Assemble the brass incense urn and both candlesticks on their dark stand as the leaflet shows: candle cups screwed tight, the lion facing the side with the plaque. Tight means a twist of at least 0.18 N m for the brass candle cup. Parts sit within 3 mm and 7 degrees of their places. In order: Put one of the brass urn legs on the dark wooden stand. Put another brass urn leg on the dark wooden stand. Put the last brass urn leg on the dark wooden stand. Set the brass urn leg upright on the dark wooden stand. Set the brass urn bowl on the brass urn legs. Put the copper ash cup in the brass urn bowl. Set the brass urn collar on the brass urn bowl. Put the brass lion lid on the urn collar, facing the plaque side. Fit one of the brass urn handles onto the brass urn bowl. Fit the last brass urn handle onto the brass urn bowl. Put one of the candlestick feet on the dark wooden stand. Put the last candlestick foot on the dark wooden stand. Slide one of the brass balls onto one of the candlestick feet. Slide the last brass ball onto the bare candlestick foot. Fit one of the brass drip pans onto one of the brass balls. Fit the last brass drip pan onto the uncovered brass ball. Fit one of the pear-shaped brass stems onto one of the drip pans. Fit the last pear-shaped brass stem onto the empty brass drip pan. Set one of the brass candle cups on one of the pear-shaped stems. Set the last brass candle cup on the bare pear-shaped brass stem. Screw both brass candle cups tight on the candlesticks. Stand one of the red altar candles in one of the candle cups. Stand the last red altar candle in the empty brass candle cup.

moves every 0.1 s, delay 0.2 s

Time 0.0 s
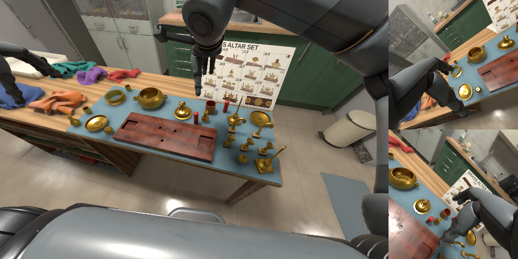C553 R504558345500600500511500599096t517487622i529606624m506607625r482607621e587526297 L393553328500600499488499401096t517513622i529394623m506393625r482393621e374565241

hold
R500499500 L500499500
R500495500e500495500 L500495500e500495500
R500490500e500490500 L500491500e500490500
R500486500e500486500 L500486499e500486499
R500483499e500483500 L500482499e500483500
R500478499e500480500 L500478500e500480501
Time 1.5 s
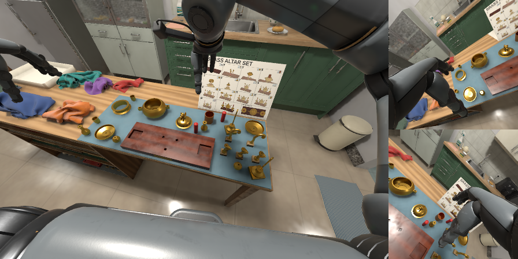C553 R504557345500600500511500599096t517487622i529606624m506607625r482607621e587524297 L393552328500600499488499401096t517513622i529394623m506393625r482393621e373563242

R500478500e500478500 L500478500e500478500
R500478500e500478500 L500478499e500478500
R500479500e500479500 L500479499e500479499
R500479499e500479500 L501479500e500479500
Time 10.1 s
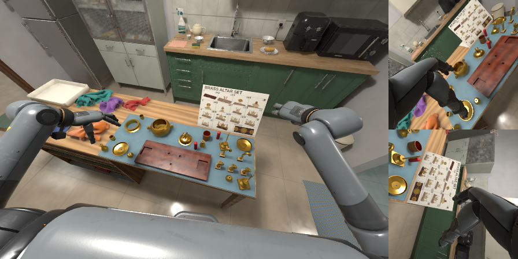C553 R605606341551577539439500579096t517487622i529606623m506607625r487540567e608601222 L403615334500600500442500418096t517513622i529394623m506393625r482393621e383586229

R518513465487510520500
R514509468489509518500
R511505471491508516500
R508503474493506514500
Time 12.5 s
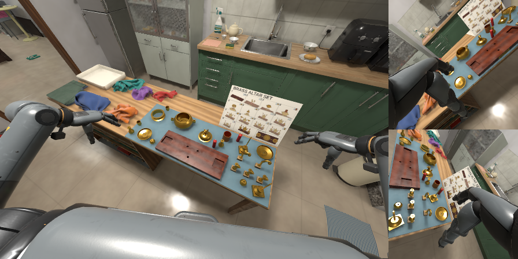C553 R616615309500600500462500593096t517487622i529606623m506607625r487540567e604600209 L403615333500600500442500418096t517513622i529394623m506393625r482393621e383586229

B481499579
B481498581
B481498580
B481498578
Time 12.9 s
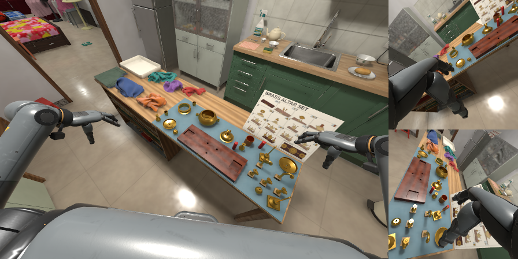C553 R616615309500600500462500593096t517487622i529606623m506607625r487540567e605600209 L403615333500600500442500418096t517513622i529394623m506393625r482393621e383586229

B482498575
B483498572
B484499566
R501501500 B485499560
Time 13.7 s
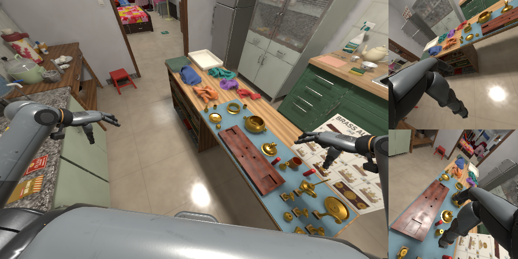C553 R616615309500600500462500593096t517487622i529606623m506607625r487540567e604600208 L403615333500600501442501418096t517513622i529394623m506393625r482393621e383586231

B496499519
L501500501 B498499509
R501501500500501500500 L501500502 B503499503
B512499502
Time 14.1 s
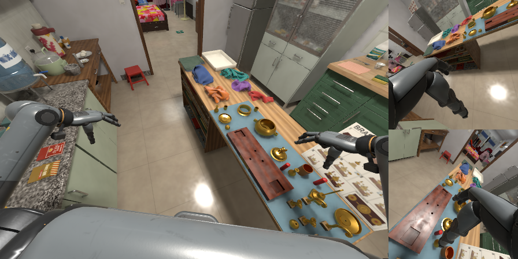C553 R616615309500600500462500593096t517487622i529606623m506607625r487540567e604600209 L403615334500600501442501418096t517513622i529394623m506393625r482393621e383586229

B523499504
B533500509
B542500513
R500501504 B550501514
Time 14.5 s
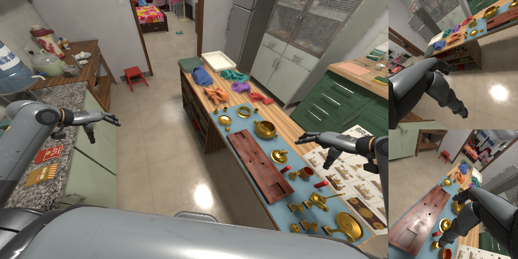C553 R616615309500600500463500593096t517487622i529606623m506607625r487540567e604601207 L403615334500600501442501418096t517513622i529394623m506393625r482393621e382586228

B557501513
B562501513
B565501512
B566501513
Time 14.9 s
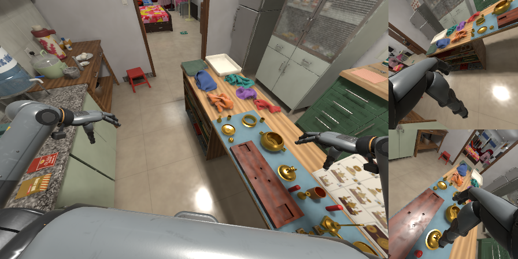C553 R617615309500600500463500593096t517487622i529606623m506607625r487540567e604600209 L403615334500600501442501418096t517513622i529394623m506393625r482393621e383586230

B566501513
B564501512
B560502512
B554501510
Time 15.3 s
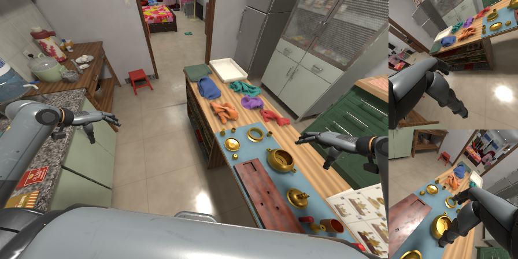C553 R616615308500600500463500593096t517487622i529606623m506607625r487540567e604600204 L403615334500600500442500418096t517513622i529394623m506393625r482393621e382586226

B547501507
B539501504
B529501505
B518501501
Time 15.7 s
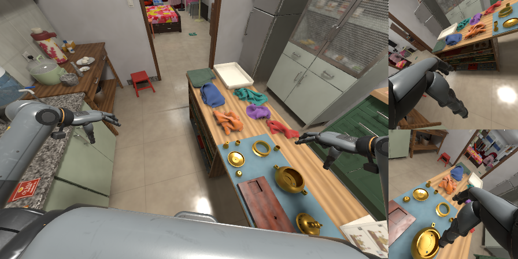C553 R616615308500600500463500593096t517487622i529606623m506607625r487540567e604600206 L403615333500600500442500418096t517513622i529394623m506393625r482393621e382586227

B508501499
B502501495
B499501488
B499501479
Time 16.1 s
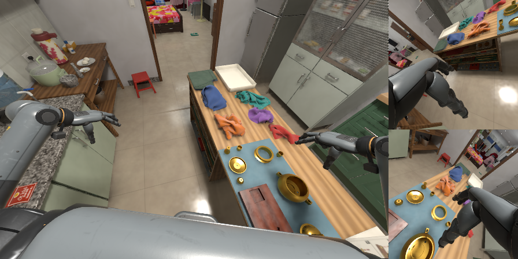C553 R617615309500600500463500593096t517487622i529606623m506607625r487540567e604600209 L403615334500600500442500418096t517513622i529394623m506393625r482393621e383586229

R501500500 L501500501 B500501470
B500501462
B500501455
L501500500 B500501449
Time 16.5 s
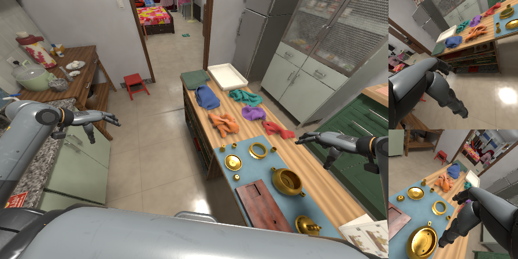C553 R617615308500600500463500593096t517487622i529606623m506607625r487540567e604600210 L403615334500600500442500418096t517513622i529394623m506393625r482393621e382586227

R501500498 L501499499500501500500 B500501443
B500501437
L501500501 B500501432
R500500500 B500501427
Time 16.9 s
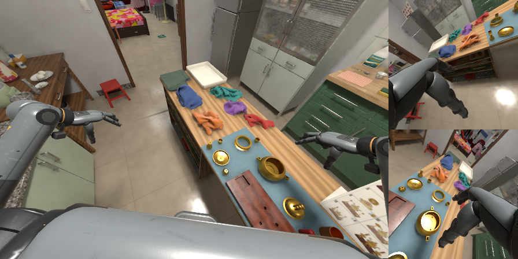C553 R617615308500600500463500593096t517487622i529606623m506607625r487540567e604600211 L403615334500600500442500419096t517513622i529394623m506393625r482393621e382586227

B500501423
B500501420
B501501418
B501501417
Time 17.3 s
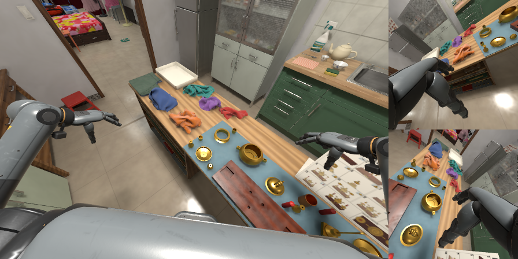C553 R617615308500600500463500593096t517487622i529606623m506607625r487540567e604600211 L404615334500600500442500419096t517513622i529394623m506393625r482393621e382586226

B501501417
R500500500 B500501418
B500501420
B501501422
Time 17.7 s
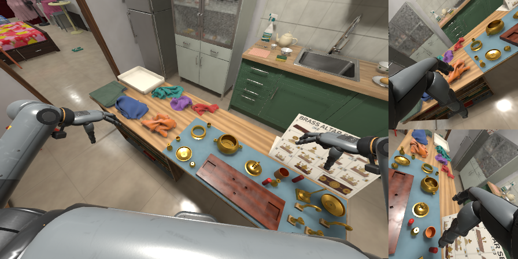C553 R617615308500600500463500593096t517487622i529606623m506607625r487540567e604600208 L404615334500600500442500419096t517513622i529394623m506393625r482393621e382586229

B501501426
B501501430
B501501435
B501501441
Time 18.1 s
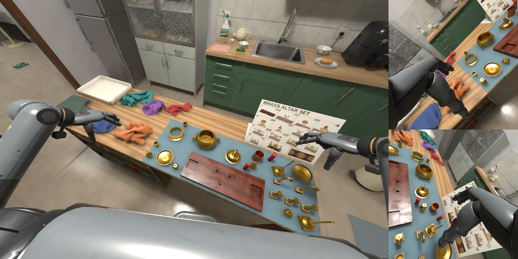C553 R617615308500600500463500593096t517487622i529606623m506607625r487540567e604600208 L404615334500600500442500419096t517513622i529394623m506393625r482393621e382586230

B500501447
L499500499 B500501455
R499500500 B501501463
R499500501 L499500499 B501501471
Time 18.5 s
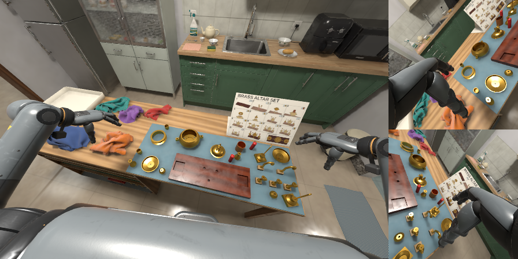C553 R617615308500600500463500593096t517487622i529606623m506607625r487540567e604600210 L403615334500600500442500419096t517513622i529394623m506393625r482393621e382586228

L499500500 B501501478
B501501486
R499499501 L499500499500499500500
hold
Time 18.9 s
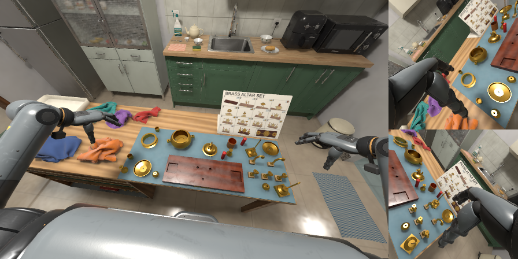C553 R617615308500600500463500593096t517487622i529606623m506607625r487540567e604600208 L403615334500600500442500419096t517513622i529394623m506393625r482393621e382586229

L499500500500500500500
L500500500
hold
hold
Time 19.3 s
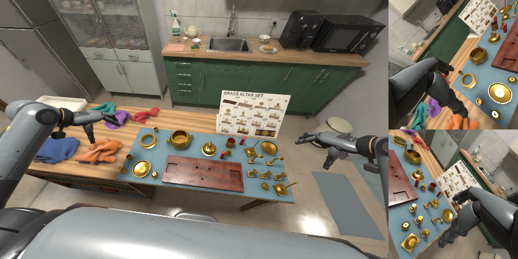C553 R616615309500600500463500593096t517487622i529606623m506607625r487540567e604600209 L403615334500600500442500418096t517513622i529394623m506393625r482393621e383586229

hold
R503508499500501501500t500503501i500498501m500497500 B500500500
R506518498499502502500t500508502i499492501m500492500
R508531498498503504500t500512502i499489501m500488500
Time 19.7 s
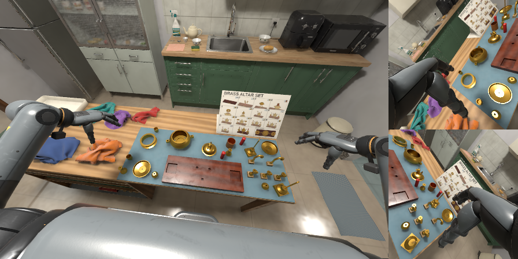C553 R617617308499600500464500593096t517488622i529605624m506605625r487540567e604601208 L403615334500600500442500418096t517513622i529394623m506393625r482393621e383586229

R510543498498504505500t500510501i499489500m500488500
R509551498498504506500t500511500i499489500m500488500
R506554498499505506500t500509499i499488500m500488500
R504554499499505505500t500510500i499488500m500488500
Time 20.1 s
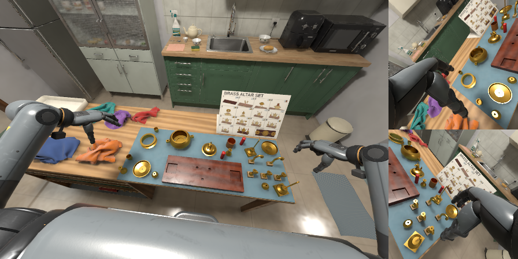C553 R621636308490599497469500595070t517503624i527589625m506590625r487540567e600604207 L403615334500600500442500418096t517513622i529394623m506393625r482393621e382586229

R502552499498505505500t500511500i499489500m500488500
R500545500498504505500t500512500i499490500m500489500
R500538500499503504500t500510500i500495500m500495500
R500526500500502502500t500499500i500499500m500499500
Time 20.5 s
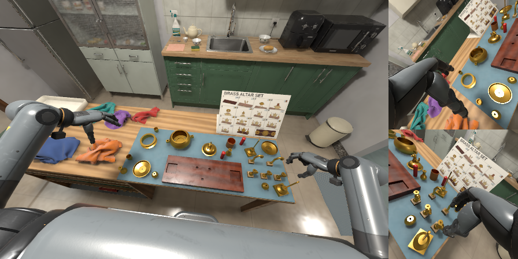C553 R621656307483598495475500597046t517514624i526577625m506577625r487540567e596608209 L403615334500600500442500418096t517513622i529394623m506393625r482393621e383586229

R500514499t500505499i500495499m500495499r500500499
R500505499t500501500i500498500m500498500r500501500
Rt500504500i500498500m500498500
Rt500511498i500495499m500495499r500500498
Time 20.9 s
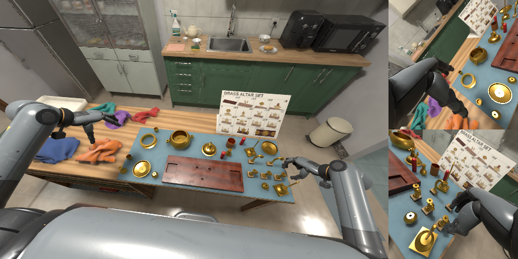C553 R621664307481598495477500597036t517520624i526572624m506572624r487540566e594609210 L403615334500600500442500418096t517513622i529394623m506393625r482393621e383586229

Rt500501500i500501500m500501500r500500501
Ri500502500r500500501
Rm500503501
R500501500
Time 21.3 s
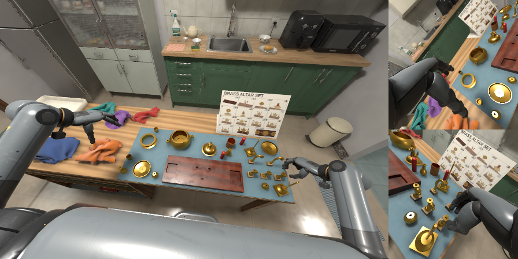C553 R621664307481598495477500597032t517523623i526572624m506572624r487540567e594609210 L403615334500600500442500418096t517513622i529394623m506393625r482393621e382586229

R500503500500501500500
R500507500
R500512500
R500516500500501501500
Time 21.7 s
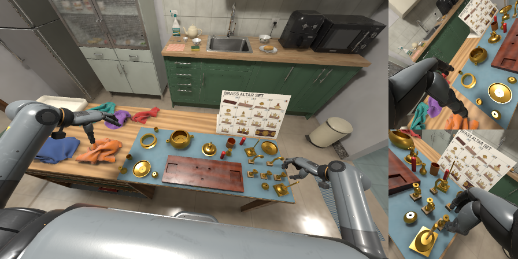C553 R621666307481598496478500597035t517521624i526573624m506573625r487541567e594610210 L403615334500600500442500418096t517513622i529394623m506393625r482393621e383586229

R501518499
R501517500
R500513500
R500508499t500504500i500498500m500497500
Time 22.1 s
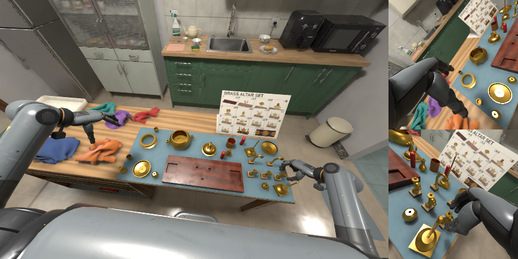C553 R621673307480598496478500598035t517521624i526573624m506573625r487541567e592611212 L403615334500600500442500418096t517513622i529394623m506393625r482393621e382586229

R500504500t500506500i500496500m500495500
Rm500495500
Rt500505500i500496500m500494500
Rt500504500i500496500m500494500
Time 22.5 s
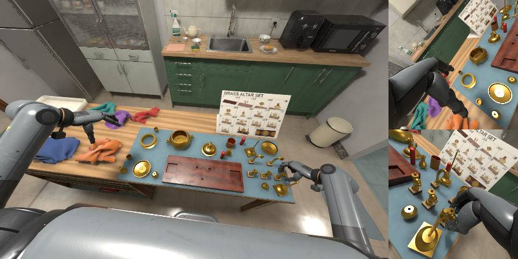C553 R621675307480598496479500598027t517526624i526570624m506568625r487541567e592611213 L403615334500600500442500418096t517513622i529394623m506393625r482393621e383586229

Rt500504500i500496500m500494500
Rt500498500i500496500m500494500
Ri500496500m500494500
Ri500496500m500499499
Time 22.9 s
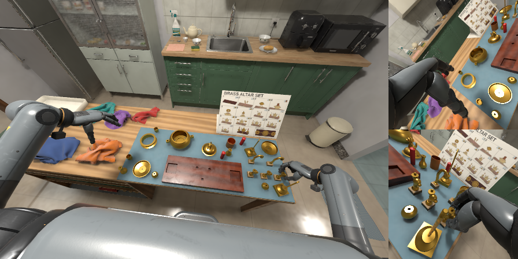C553 R621675307480598496479500598019t517528624i525565624m506562625r487541567e592611213 L403615334500600500442500418096t517513622i529394623m506393625r482393621e383586229

Ri500496500
R500499500i500496501
R500497499i500495500m500501500
R500494499t500506499i500499499m500498500
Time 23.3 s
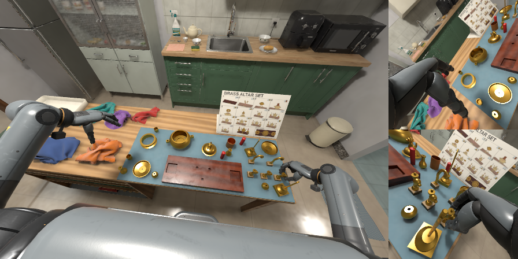C553 R621675307480598496479500598019t517526624i525561625m506560624r487541567e592611213 L403615334500600500442500418096t517513622i529394623m506393625r482393621e383586229

R500489500t501512498i500497498m500496499r500500497
R500485500t500510498i500499499
R500485500i500496499m500497499r500500497
R500488500t501506499i499493498m500496499r500500497
